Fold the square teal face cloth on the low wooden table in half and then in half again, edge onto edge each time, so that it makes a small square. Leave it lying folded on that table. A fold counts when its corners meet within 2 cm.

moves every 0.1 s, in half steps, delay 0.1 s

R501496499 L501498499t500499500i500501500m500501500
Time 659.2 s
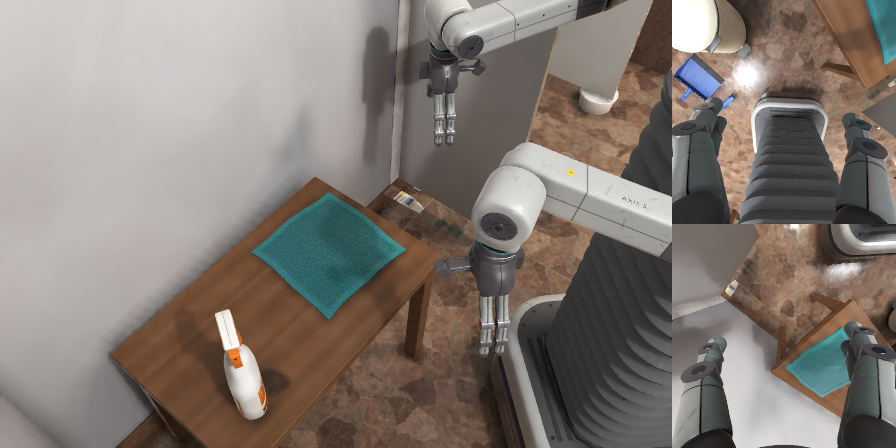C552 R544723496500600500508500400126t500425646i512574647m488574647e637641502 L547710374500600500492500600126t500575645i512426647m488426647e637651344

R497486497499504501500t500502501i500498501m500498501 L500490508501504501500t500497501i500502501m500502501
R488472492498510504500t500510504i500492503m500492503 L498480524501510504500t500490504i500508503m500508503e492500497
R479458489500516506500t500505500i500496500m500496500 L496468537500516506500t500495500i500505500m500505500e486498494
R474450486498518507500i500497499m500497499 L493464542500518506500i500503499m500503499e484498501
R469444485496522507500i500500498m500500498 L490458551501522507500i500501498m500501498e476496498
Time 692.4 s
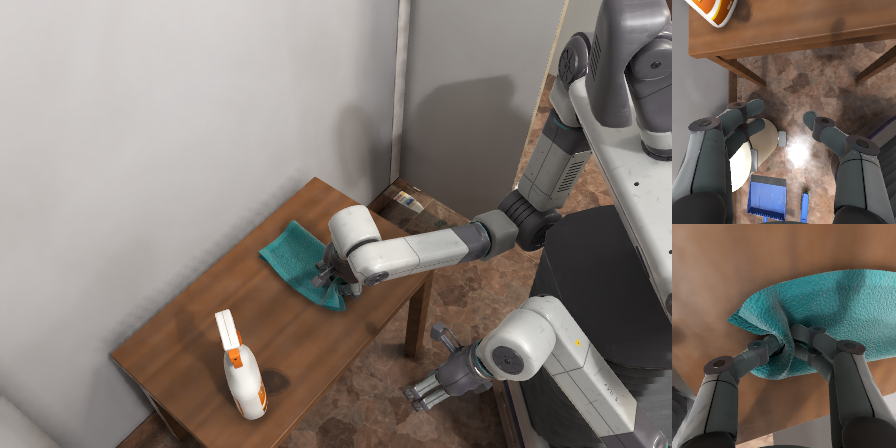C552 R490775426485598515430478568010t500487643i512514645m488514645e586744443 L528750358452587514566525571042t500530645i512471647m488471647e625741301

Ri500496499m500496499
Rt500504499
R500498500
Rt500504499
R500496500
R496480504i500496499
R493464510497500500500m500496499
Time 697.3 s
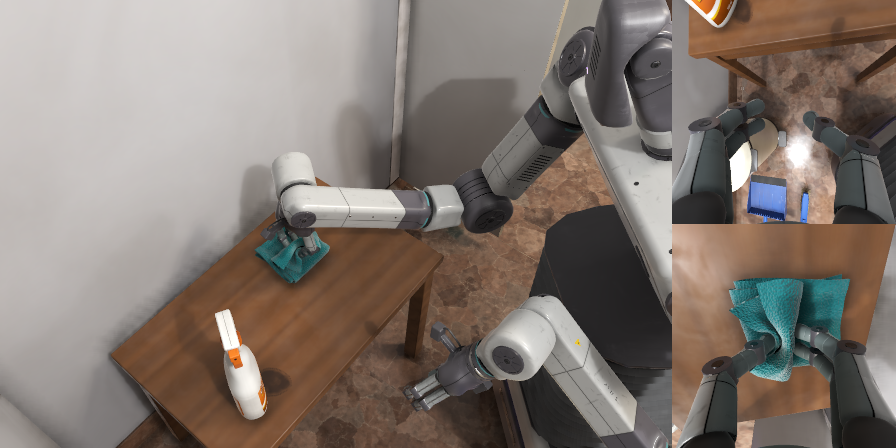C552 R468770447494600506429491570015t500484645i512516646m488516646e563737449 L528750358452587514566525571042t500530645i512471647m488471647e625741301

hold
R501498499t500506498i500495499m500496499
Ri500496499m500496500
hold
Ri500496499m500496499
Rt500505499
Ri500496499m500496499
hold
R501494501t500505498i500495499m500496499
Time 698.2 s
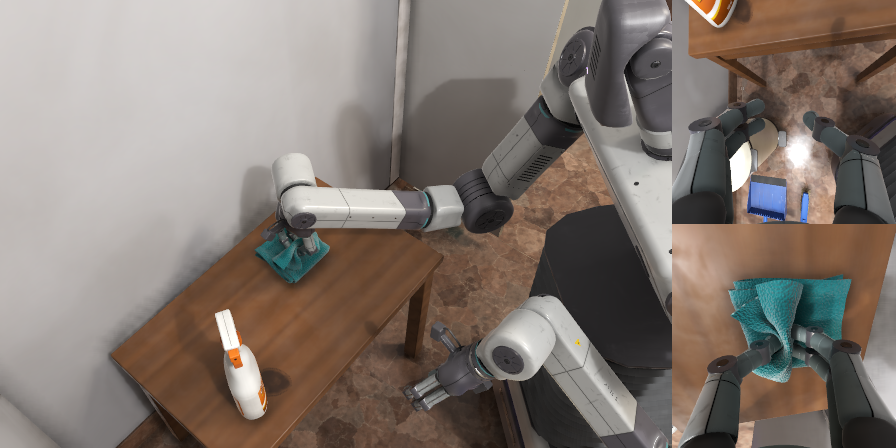C552 R468770447494600506429491570007t500489644i512512646m488512646e564737449 L528750358452587514566525571042t500530645i512471647m488471647e625741301

R506486497501500504500t500506498m500495499
R507478493504500507500
R509472492507500507500i500495498m500495498
R507468493505500506500i500494498
R504470499504500504500m500494498
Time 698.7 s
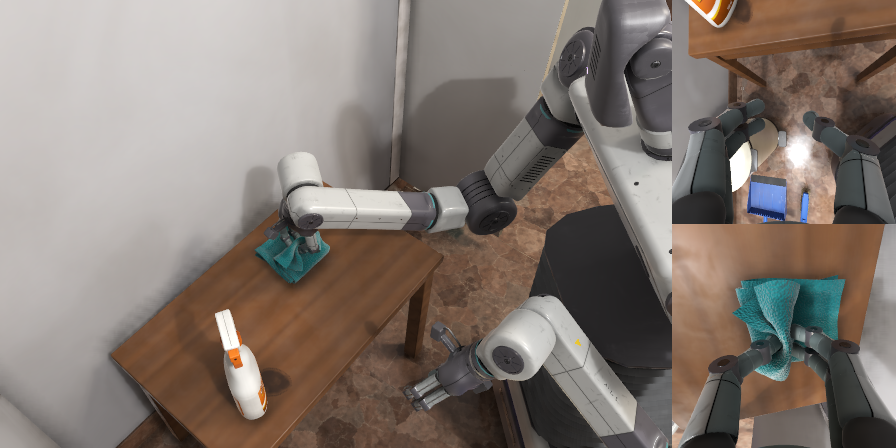C552 R469765446489599510429486569006t500489644i512512646m488512646e565738449 L528750358452587514566525571042t500530645i512471647m488471647e625741301

R498478504t500506498m500495498
R490492510499500499500
R485504514497500497500
R485514516496500496500
R487520515495500494500
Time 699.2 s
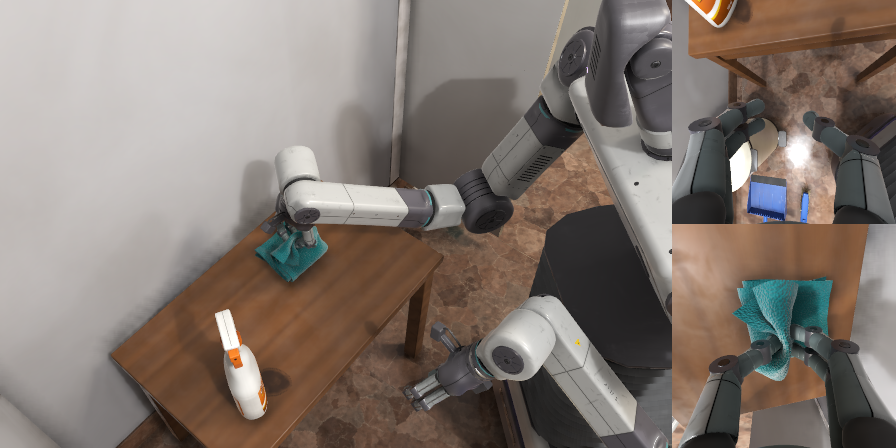C552 R467765448491599509429487569006t500489645i512512646m488512646e563737450 L528750358452587514566525571042t500530645i512471647m488471647e625741301

R490522512495500494500
R493518510t500507497
R497510506499500499500
hold
hold
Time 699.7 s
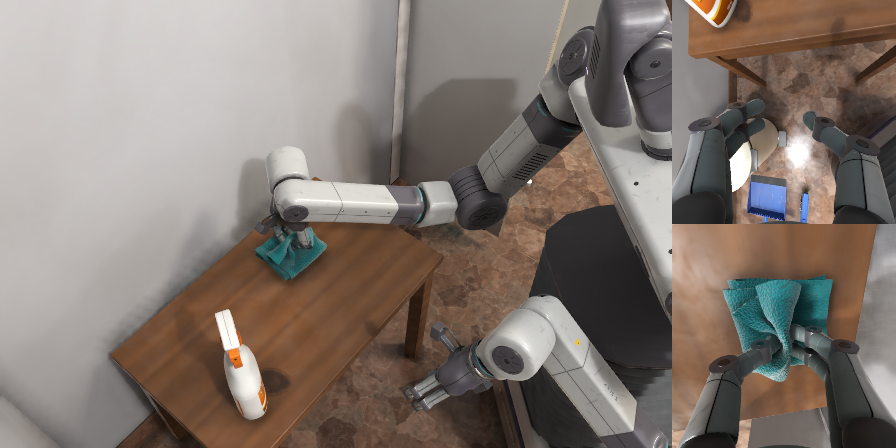C552 R465769450494600506429491570005t500489645i512512646m488512646e561736450 L528750359452587514566525571042t500530645i512471647m488471647e625741301

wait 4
R501496499
hold
hold
hold
R499498501t500506497
R497498503t500501499i500498499m500499499
R497496506501500501500t500495500i500503500m500503500
R497496506503500503500t500495501i500504501m500504501
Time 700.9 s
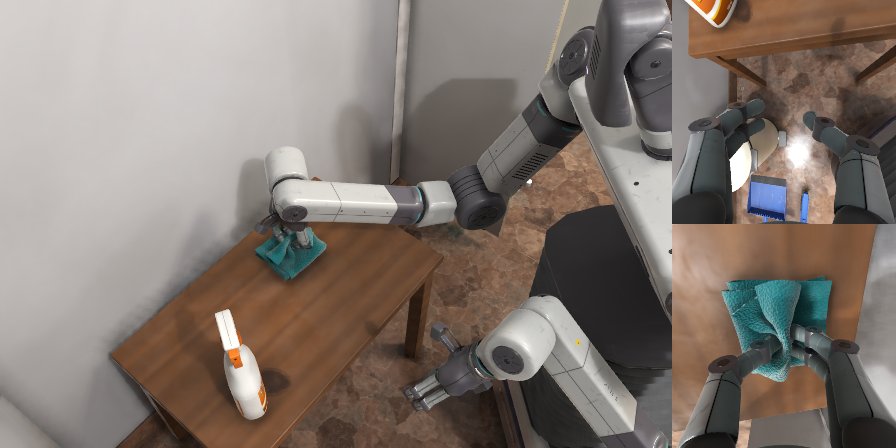C552 R464769451494600506429491570008t500487645i512512646m488513646e560736451 L528750358452587514566525571042t500530645i512471647m488471647e625741301

R496496507503500503500t500491501i500508500m500508501
R493496507503500503500t500494501i500505500m500504501
R491496508503500506500t500492500i500507500m500507500
R490496510503500506500t500498500i500502500m500502500
R488496514504500504500t500494500i500507500m500507500
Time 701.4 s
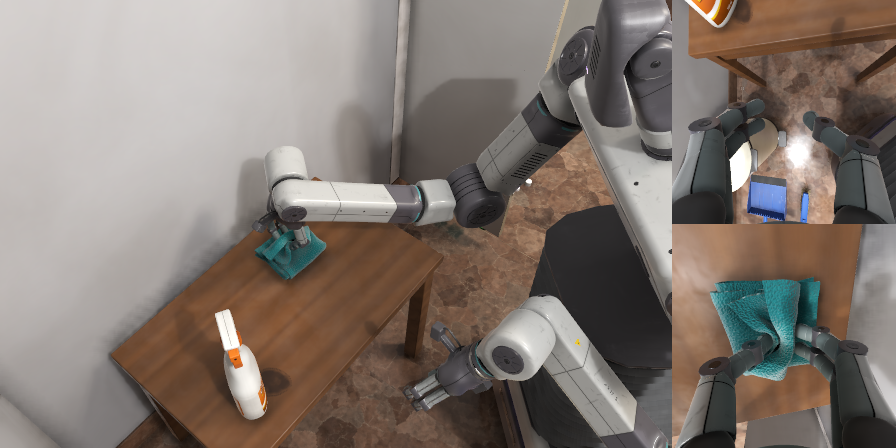C552 R462769453490599509429487569026t500477645i512520647m488520647e560736452 L528750359452587514566525571042t500530645i512471647m488471647e625741301

R485496516t500498500i500503500m500503500
R484496518503500503500t500493500i500508500m500508500
R484496518504500504500t500498500i500502500m500502500
R485496516t500494500i500507500m500507500
R487498515
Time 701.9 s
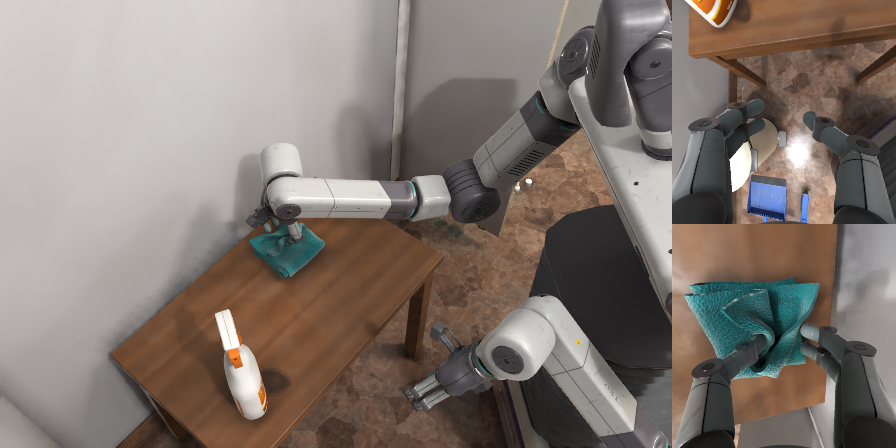C552 R458769457488599512429483569038t500472646i512527647m488527647e558734454 L528750359452587514566525571042t500530645i512471647m488471647e625741301

Rt500496500
R498496504
hold
hold
R494498505
